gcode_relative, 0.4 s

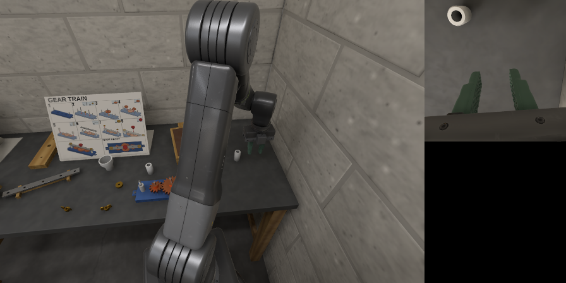R 394 -346 131, 0 0 -100, -18 -98 0, 34. Base. Camera -89 -24 705, 70 -20 -69, -27 -96 0

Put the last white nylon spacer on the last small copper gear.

G91 G1 X44.9 Y15.4 Z-1.6
